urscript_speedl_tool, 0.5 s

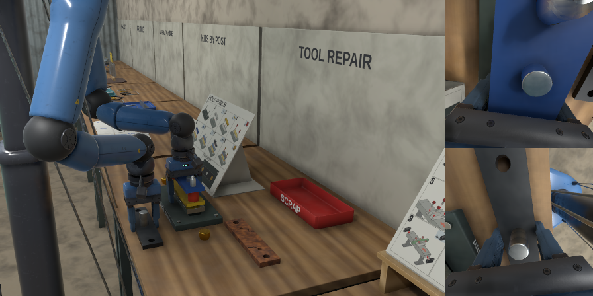R -220 557 1087, 0 100 0, -93 0 -36, 54. L -118 530 1224, 0 100 0, -93 0 -37, 74. Base. Camera 569, 0 29 96, 100 0 0

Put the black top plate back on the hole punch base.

speedl(in_tool([-0.001, 0.001, -0.024, 0.00, 0.00, 0.00]), a=5) # right
rq_move(136) # right
speedl(in_tool([0.000, -0.001, -0.098, 0.00, 0.00, 0.00]), a=5) # left
rq_move(53) # left
set_base([0.000, 0.000, 0.000])
